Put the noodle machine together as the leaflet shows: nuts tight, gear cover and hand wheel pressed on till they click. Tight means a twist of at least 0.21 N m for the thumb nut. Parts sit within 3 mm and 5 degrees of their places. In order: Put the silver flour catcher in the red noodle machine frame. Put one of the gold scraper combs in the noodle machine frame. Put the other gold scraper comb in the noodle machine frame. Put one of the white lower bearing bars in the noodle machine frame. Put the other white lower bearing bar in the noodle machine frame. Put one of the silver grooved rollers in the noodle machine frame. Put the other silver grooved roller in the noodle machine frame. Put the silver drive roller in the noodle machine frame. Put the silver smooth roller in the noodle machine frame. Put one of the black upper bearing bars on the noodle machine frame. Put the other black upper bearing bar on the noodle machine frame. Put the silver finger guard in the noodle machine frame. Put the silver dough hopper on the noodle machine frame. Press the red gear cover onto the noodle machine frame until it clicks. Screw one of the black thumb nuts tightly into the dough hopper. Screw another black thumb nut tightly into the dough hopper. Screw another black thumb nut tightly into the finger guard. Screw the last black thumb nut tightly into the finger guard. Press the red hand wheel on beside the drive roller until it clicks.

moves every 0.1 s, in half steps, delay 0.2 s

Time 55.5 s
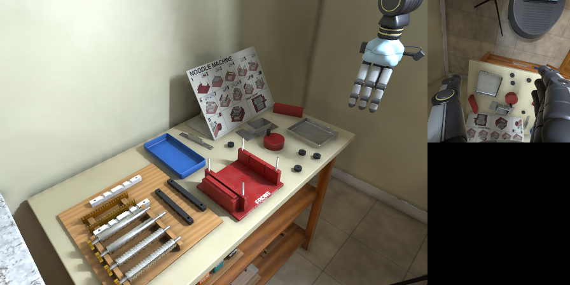C537 R627615469500600500442500419152t500408676i530590678m500590678r470590678e644437430

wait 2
R500498500
Re503502494
hold
Re505504489
Re507504487
Re508508483
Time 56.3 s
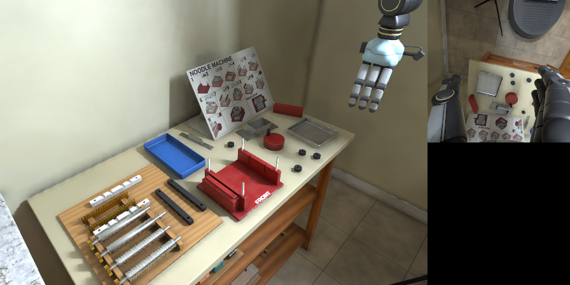C537 R627615469500600500442500419152t500408676i530590678m500590678r470590678e644438430

Re508506481
R500498498e508508481
Re508510479
Re510512477
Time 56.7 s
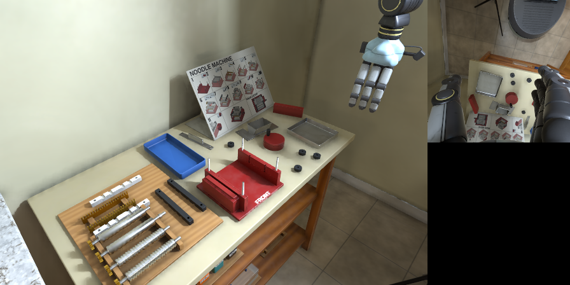C537 R627615469500600500442500419152t500408676i530590678m500590678r470590678e645439426

Re511514475
Re511514475
Re511514475
Re509516473
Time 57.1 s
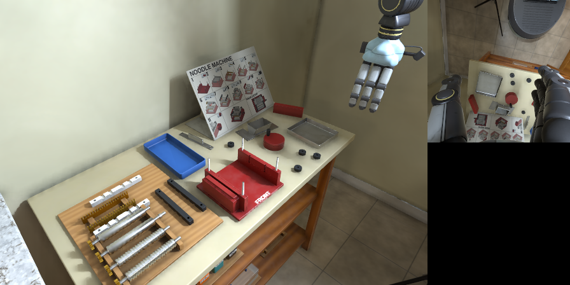C537 R627615469500600500442500419152t500408676i530590678m500590678r470590678e647441421

Re509518471
Re511518471
Re509518473
Re507518473
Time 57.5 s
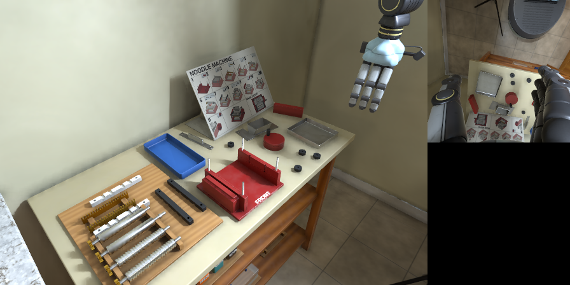C537 R627615469500600500442500419152t500408676i530590678m500590678r470590678e649446414

Re507520473
R500500500e507520471
Re507522471
Re507522471
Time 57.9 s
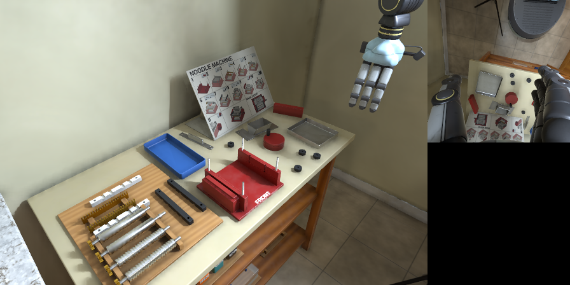C537 R627615469500600500442500419152t500408676i530590678m500590678r470590678e651449408

Re505522471
Re505522471
Re505524473
Re503524474
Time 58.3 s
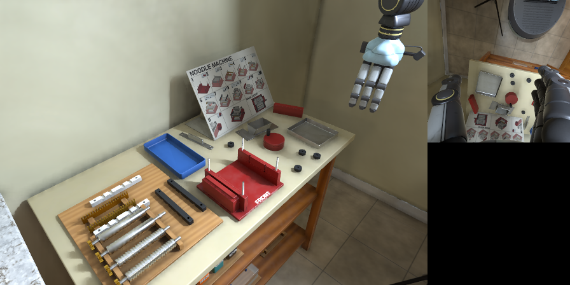C537 R627615469500600500442500419152t500408676i530590678m500590678r470590678e652454401

R500502500e503524474
Re501524476
Re502520480
Re502516486
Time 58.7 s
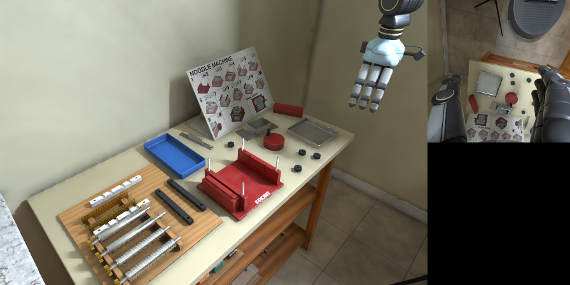C537 R627615469500600500442500419152t500408676i530590678m500590678r470590678e652459396

Re501512490
hold
Re499508494
hold
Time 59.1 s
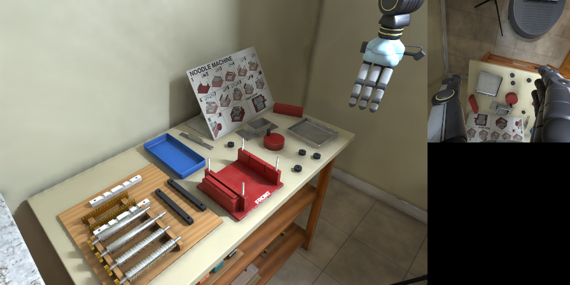C537 R627615469500600500442500419152t500408676i530590678m500590678r470590678e653461393

R500502498
hold
hold
hold
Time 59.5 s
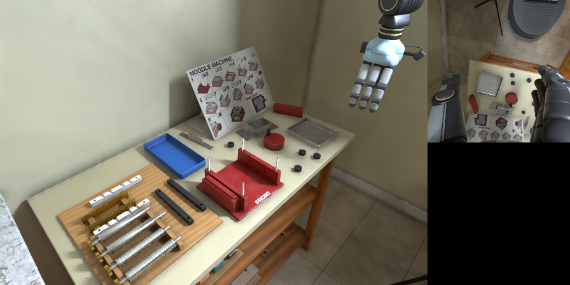C537 R627615469500600500442500419152t500408676i530590678m500590678r470590678e653462392

hold
B508500500
B522500500
B535500501
B537500501
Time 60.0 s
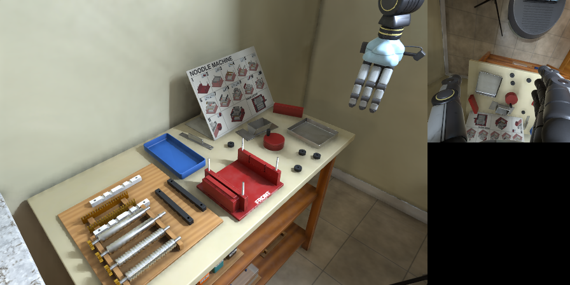C537 R626615470499600500442500419152t500408676i530590678m500590678r470590678e649462395

B528500501
hold
hold
hold
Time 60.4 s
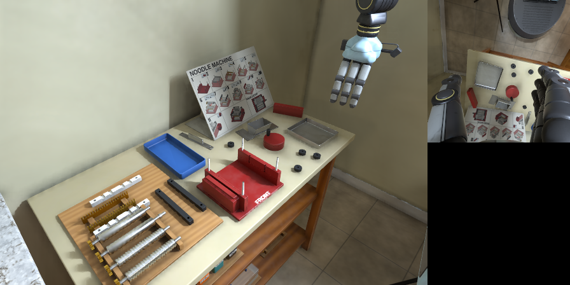C537 R614615478500600500442500419152t500408676i530590678m500590678r470590678e640462401

Rt500498499i500502499m500502499r500502499
Rt500490494i500510495m500510495r500510495
Rt500480487i500520488m500520488r500520488
Rt500475482i500521487m500521487r500521487
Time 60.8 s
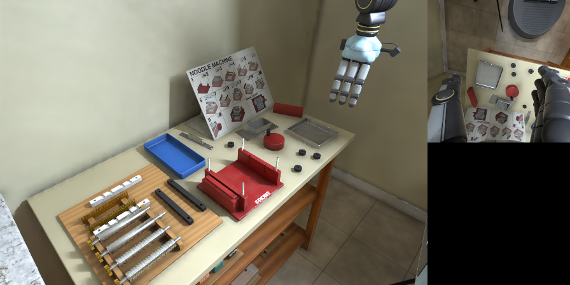C537 R614615478500600500442500419152t500407676i530590678m500590678r470590678e640462401

Rt500479484i500520486m500520486r500520486
Rt500488489i500512491m500512491r500512491
hold
hold
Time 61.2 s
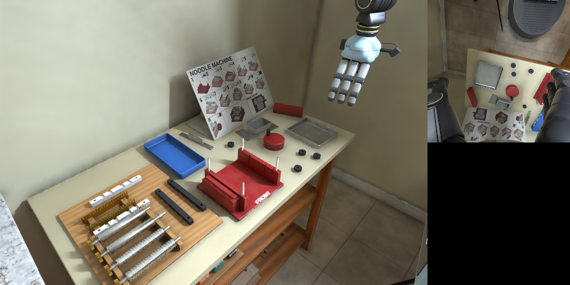C537 R614615478500600500442500419152t500383659i530615663m500615663r470615663e640462401

Rt500500501
R500496500t500504504i500496502m500496502r500496502
R498494500500502500500t500508507i500492505m500492505r500492505
R496496504500510500500t500511509i500489507m500489507r500489507
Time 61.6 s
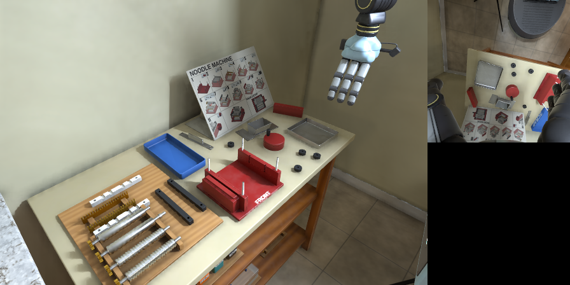C537 R614615478500600500442500419152t500381657i530618661m500618661r470618661e640462401

R493504511500522500500t500512509i500488508m500488508r500488508
R490522521500540500500t500505504i500490507m500490507r500490507
R485542532500554500500t500505504i500494504m500494504r500494504
R480562538500566500500t500504503i500497502m500497502r500497502
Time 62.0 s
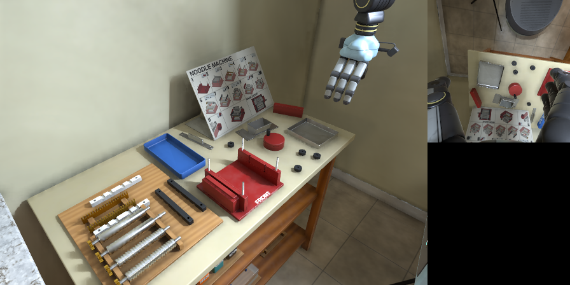C537 R613616480500600500429500429152t500392666i530605669m500605669r470605669e638463403

R478576541500574500500t500502501
R478582541500578500500t500506503i500496502m500496502r500496502
R476584543500580500500t500501501i500501500m500501500r500501500
R476584543502580500500t500505503i500498501m500498501r500498501
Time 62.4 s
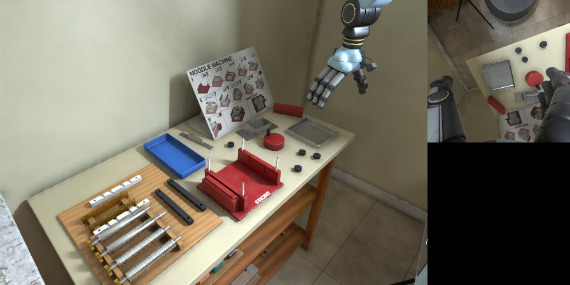C537 R609631488500600499403499475152t500396668i530602671m500602671r470602671e629473417

R478584543502578500500t500509505i500496502m500496502r500496502
R478584543502578500500t500499500i500499500m500499500r500499500
R478582543502578500500i500501499m500501499r500501499
R480576538502570500500i500503499m500503499r500503499
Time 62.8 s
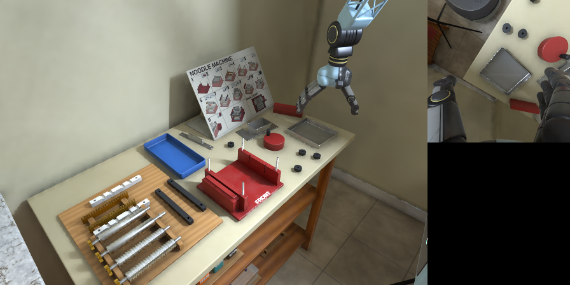C537 R605647496499600499404500527152t500401672i530599672m500599672r470599672e621483428

R481564532502560500500
R488546523502544500500
R492530515502528500500
R497514506502514502500
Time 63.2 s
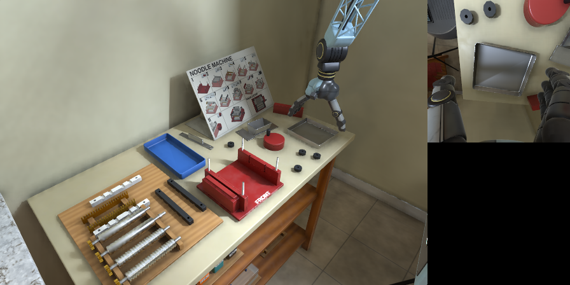C537 R600663504500600499430501572152t500397670i530602671m500602671r470602671e608499439

hold
hold
hold
hold
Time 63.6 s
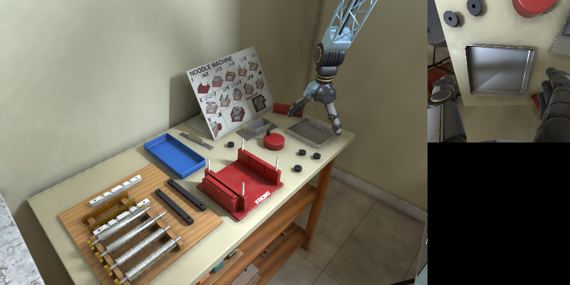C537 R600665505499600500435500576152t500396670i530602671m500602671r470602671e607500440

R500500502
hold
R500500500
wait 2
R500506500
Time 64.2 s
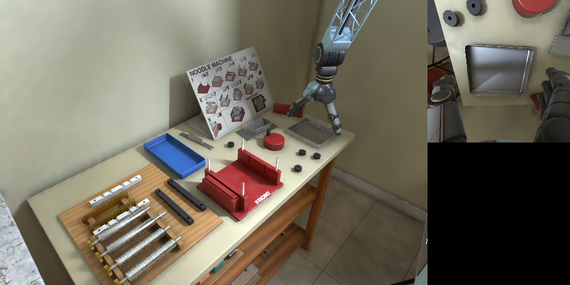C537 R600665505499600500435499576152t500396670i530602671m500602671r470602671e607500440

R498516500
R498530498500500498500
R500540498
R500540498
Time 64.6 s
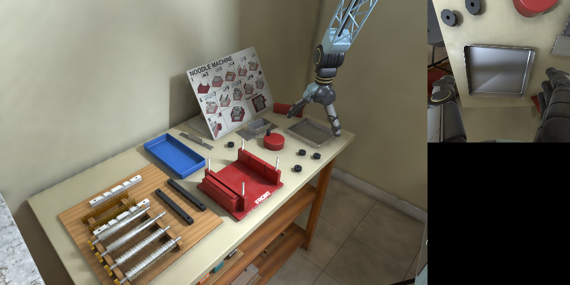C537 R600668505499600500435500576152t500396670i530602671m500602671r470602671e606502441

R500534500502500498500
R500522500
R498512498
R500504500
